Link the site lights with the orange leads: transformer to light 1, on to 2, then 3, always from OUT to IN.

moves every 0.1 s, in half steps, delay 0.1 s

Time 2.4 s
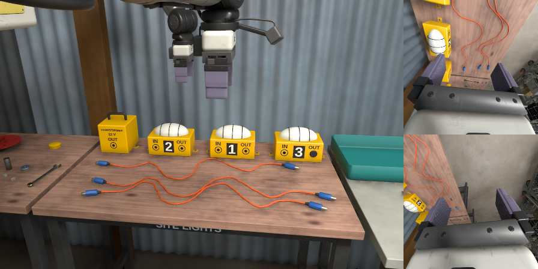C522 R508541407500600500485500401094e461489340 L483561527500600500485500401094e437457564

hold
R500498500
Re501504498 L500498500e492506504
Le486514507
Re501514498 Le481522510
Re501514498 Le479524509
Re503518497 Le477528509
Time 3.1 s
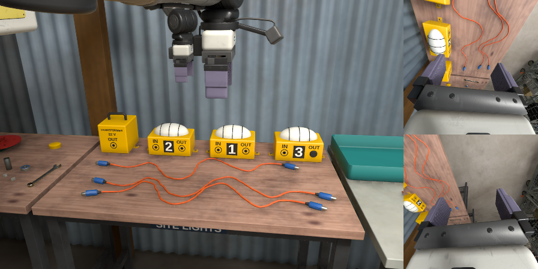C522 R508541407500600500485500401094e462491340 L483561528500600500485500401094e434461566

Re503518497 Le475532511
Re501518498 Le477532509
Re501516498 L500500500e481528507
Re501516498 Le484526507
R500500500e500512500 Le488520505
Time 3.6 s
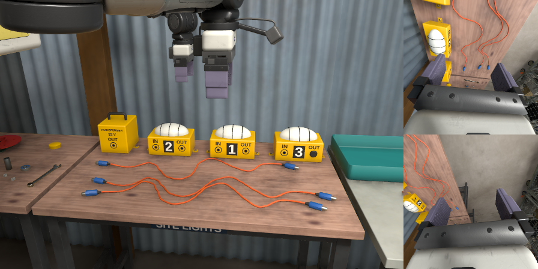C522 R508541407500600500485500401094e462495339 L483561527500600500485500401094e429468567

hold
hold
hold
hold
hold
hold
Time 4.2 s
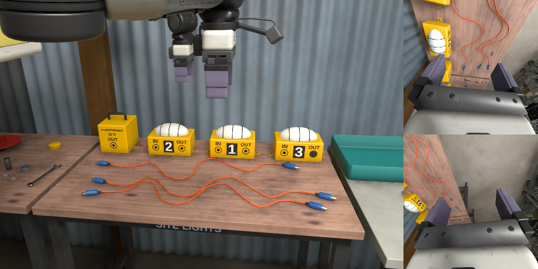C522 R508541407500600500485500401094e462497339 L483561527500600500485500401094e428470568

B502500500
B512500500
B527500500
R506498500 B543501500
B553501500
B555500500
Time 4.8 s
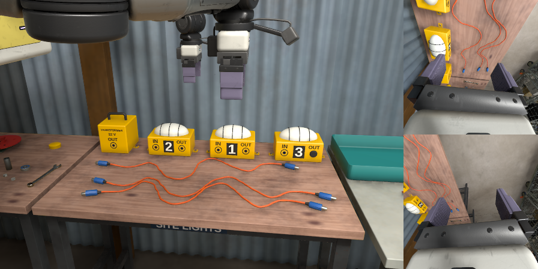C522 R520541405500600500485500401094e478497337 L495561526500600500485500401094e443470566

B548500500
B535501500
B518501500
B505500502
B500500508
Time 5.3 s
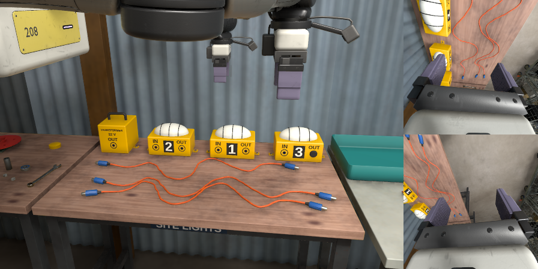C522 R539541403500600500485500401094e494497335 L515560523500600500485500401094e459470564

L497502500 B503500516
B507500524
B510500531
B512499538
B515499546
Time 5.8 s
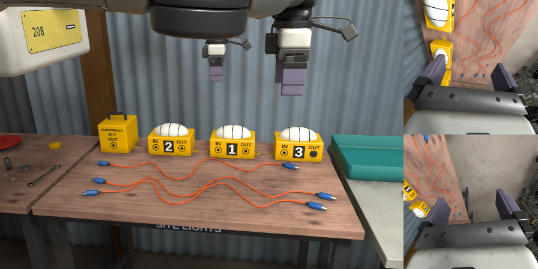C522 R542541411500600500491500400094e501497341 L510561530500600500491500400094e452470567

B518499553
B520498558
B522496564
B524495569
B526494574
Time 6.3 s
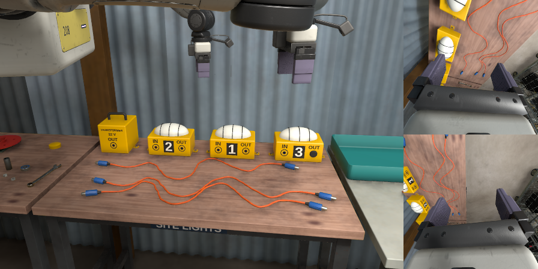C522 R551541436500600500510500401094e524497359 L496561546500600500511500401094e432470572

B528492578
B529489581
B529487583
B529485585
B529483587
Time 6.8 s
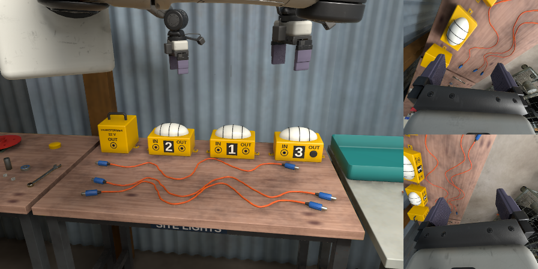C522 R556541472500600500538500407094e552497390 L473561562500600500538500408094e404470568

B528481588
B527479588
B525478587
B523477584
B520477582
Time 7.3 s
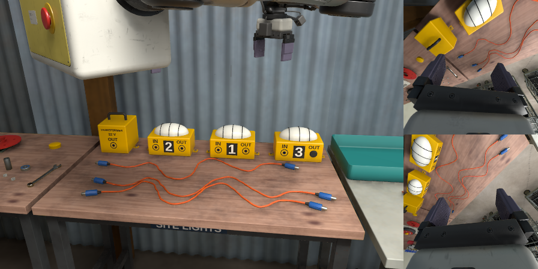C522 R550541509500600500567500426094e575497435 L441561566500600500567500426094e372470545

B518477579
B516477576
B513478571
B511479567
B509481562
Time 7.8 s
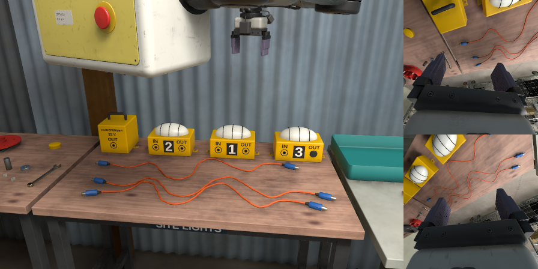C522 R535541531500600500585500447094e580497466 L415561556500600500585500448094e354470518

B507483556
B505485550
B504487543
B503489535
B502491528
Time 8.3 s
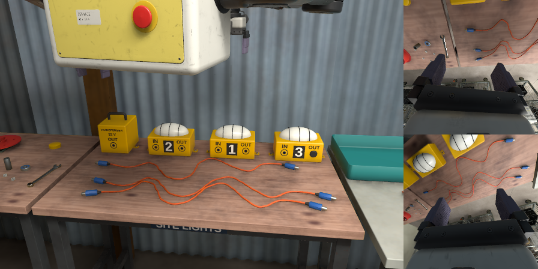C522 R522541540500600500593500463094e578497481 L399561544500600500593500463094e347470499

B502494521
B501497513
B500499505
hold
hold
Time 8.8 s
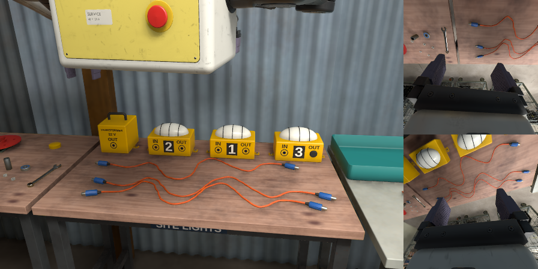C522 R516541543500600500595500469094e576497488 L393561538500600500595500469094e344470490

hold
hold
R511512496500502500460 L499506489500498500460
R524526494500504500460 L496514473500496500460
R540544489501514498460 L495526456501490498460
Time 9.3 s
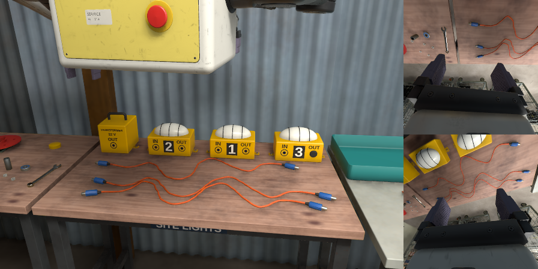C522 R517543543500600500595500468094e578498487 L393561537500600500595500470094e343472489

R549554489504524498500 L494532448503480500460
R552558488504532498460 L495538446506472500463
R549558489504536498465 L496540449506468500500
R546556489504538498500 L499544455506466500500
R545554490505538497500 L499546460506466500500
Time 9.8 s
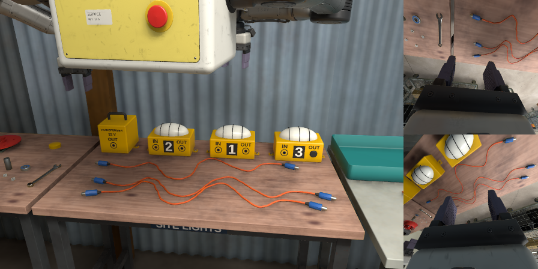C522 R528555540502600502586500448061e585504481 L392570525500600503599500488054e337480481

R546556489504538495500 L501552464506464500500
R546558489504538495500 L503554471504464501500
R543560489504538495500 L507558477504466501500
R542558491504538495500 L508560481504466501500
R539560491503538497500 L507562488504466501500
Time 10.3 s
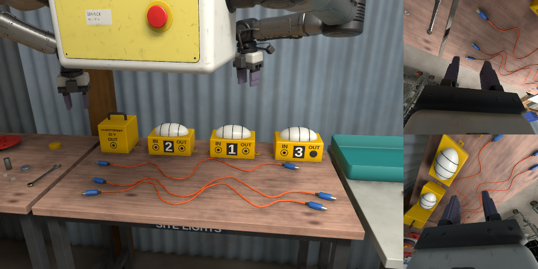C522 R540570537507600505563500422044e591511475 L392583517498600508598500520044e334495475

R540560489504538495500 L511562493506466502500
R540562489502538494500 L513562500506466502500
R537562490502538494500 L513562503506466502500
R535562493501538496500 L515560510506466502500
R533564491501538496500 L515558513505466504500
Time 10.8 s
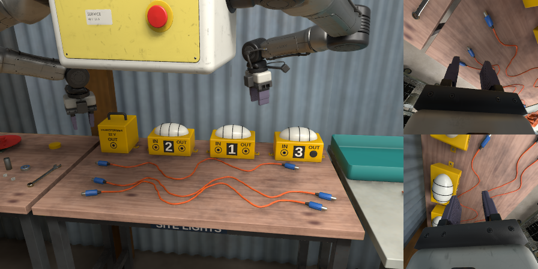C522 R550586535512599504533500406044e593519470 L395599516494599511587500549044e338524464

R533564491502538494500 L517556517505466504500
R533564491502538494500 L517556520505464504500
R532564490501538496500 L519554524505464504500
R531564492500538494500 L519552527505466504500
R528566492500538494500 L521550531503466505500
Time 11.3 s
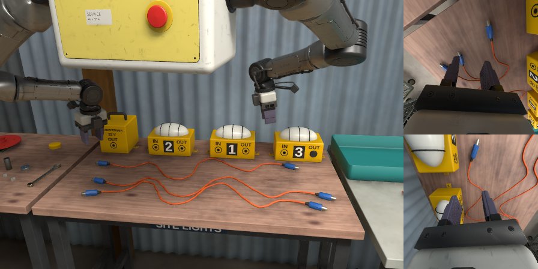C522 R559603533517598500498500400044e591528468 L400614520487598512568500574044e349545461

R526568491500538494500 L519548534503466505500
R528566492500538494500 L522546536502466504500
R528566492500536494500 L522544536502468504500
R525568492498532496500 L523540538503474503500
R525566492498526496500 L522536536503480503500
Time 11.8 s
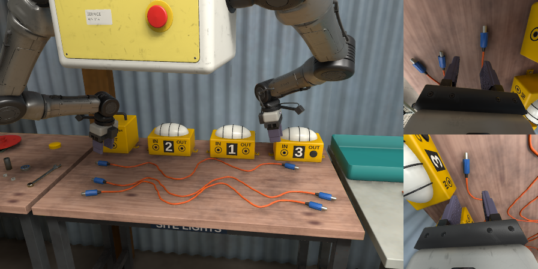C522 R567622530521597491462500407044e582539467 L406628530479597509540501592044e368562465

R518556494500518497500 L517528530503488503500
R514538496 L512518523502494501500
R507522498 L507510514
R504512498500500500500 L504506508
L502502501500500500500
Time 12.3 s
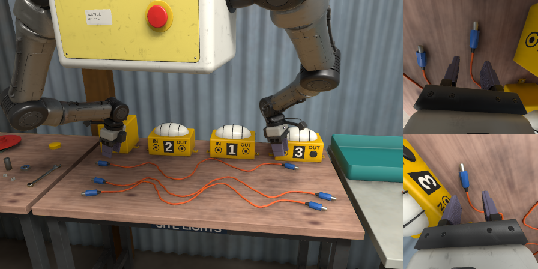C522 R571633529521597488452500412044e576543468 L409634536477597508532500595044e375566468

hold
hold
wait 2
R504504498500500500524 L496504502
R508510496 L492508504500498503500
R511516493500502500500 L486514507500494503500
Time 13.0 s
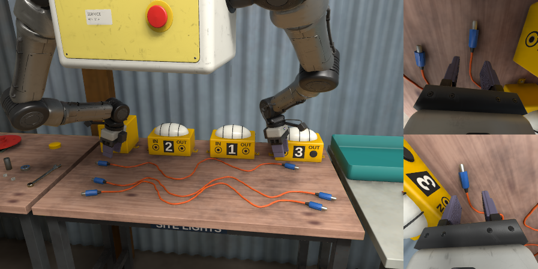C522 R572634529521597488452500412045e576544468 L409634537477597508532500595044e375566468

R511520493 L484518507502492504500
R514526493 L479524506502490504500
R512530492500502500500 L481526505500488506500e509502508
R511528493 L485528506502492504500
R505524497 L491524505
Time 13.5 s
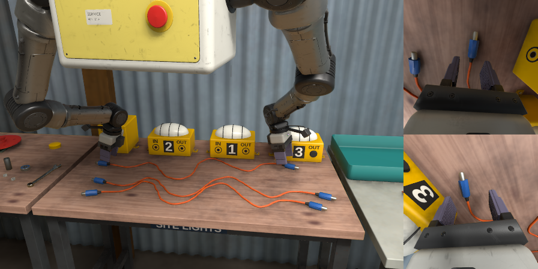C522 R575640527521597488451500413068e573546467 L405639538473596507525500597044e377567469

R504520498 L493522502500498500500
R503520497 L496520502
R501516498 L499518502
R503514500500500500460 L499514502502500501460
R502510501500500500460 L498510499502500501460
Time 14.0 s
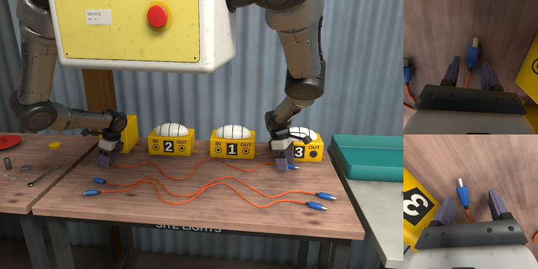C522 R576645526521597488450500413068e567549468 L403645539472596506523500597044e380568470

R501508498498500499460 L497506500500500500460
hold
R502504494 L500500500500500500466
R502504494497502495460
R502504494495502493460
